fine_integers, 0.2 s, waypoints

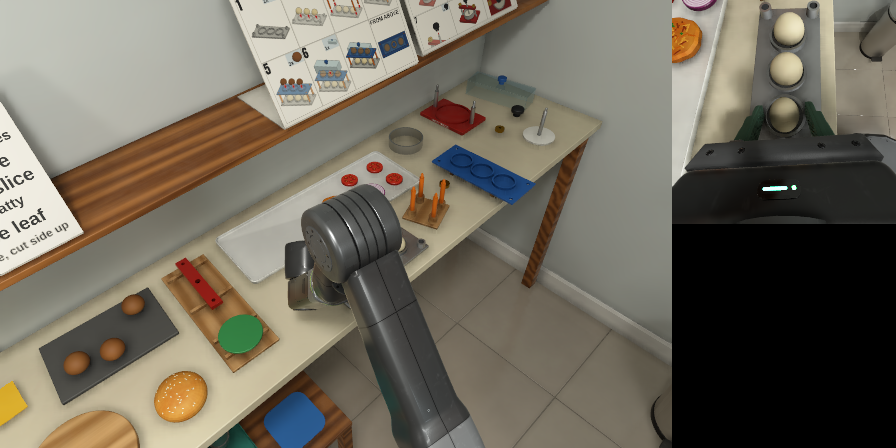R 644 -27 35, 32 -56 -77, -86 -50 0, 59. Base. Camera -69 207 935, 69 -19 -70, -32 -95 -5
64369,-2690,3532,23143,-13308,8424,5878,0,0,0

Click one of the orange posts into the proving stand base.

63984,-2124,4456,23149,-13318,8434,5878,0,0,0
